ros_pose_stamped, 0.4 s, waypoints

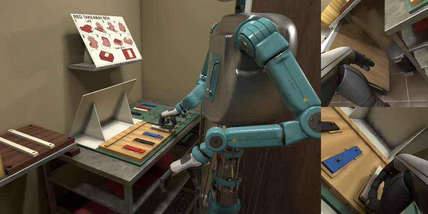R 307 -159 905, 14 -8 -99, 90 -40 16, 0, tips 18 37 106, 19 52 108, 7 45 63. L 270 330 904, 0 0 -100, -100 0 0, 96, tips 15 12 123, 21 -106 124, 4 -106 125. Base. Camera 347 1008 1432, -1 -95 -32, -100 1 0
right_pose: {position: {x: 0.3074, y: -0.1586, z: 0.9046}, orientation: {x: 0.837, y: 0.542, z: 0.036, w: 0.069}}
right_gripper: {position: 0.0000}
right_thumb: {thumb_x: 0.0176, thumb_y: 0.0369, thumb_z: 0.1060}
right_index: {index_x: 0.0191, index_y: 0.0521, index_z: 0.1082}
right_middle: {middle_x: 0.0066, middle_y: 0.0447, middle_z: 0.0631}
left_pose: {position: {x: 0.2698, y: 0.3301, z: 0.9042}, orientation: {x: -0.707, y: 0.707, z: 0.000, w: 0.000}}
left_gripper: {position: 0.0960}
left_thumb: {thumb_x: 0.0152, thumb_y: 0.0120, thumb_z: 0.1231}
left_index: {index_x: 0.0212, index_y: -0.1056, index_z: 0.1242}
left_middle: {middle_x: 0.0041, middle_y: -0.1062, middle_z: 0.1253}
base: {forward: 0.0000, left: 0.0000, turn_left: 0.000}

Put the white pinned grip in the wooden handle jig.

right_pose: {position: {x: 0.3072, y: -0.1592, z: 0.9000}, orientation: {x: 0.840, y: 0.536, z: 0.075, w: 0.046}}
right_gripper: {position: 0.0006}
right_thumb: {thumb_x: 0.0188, thumb_y: 0.0442, thumb_z: 0.1025}
right_index: {index_x: 0.0204, index_y: 0.0447, index_z: 0.1037}
right_middle: {middle_x: 0.0066, middle_y: 0.0448, middle_z: 0.0630}
base: {forward: -0.0001, left: -0.0002, turn_left: 0.000}
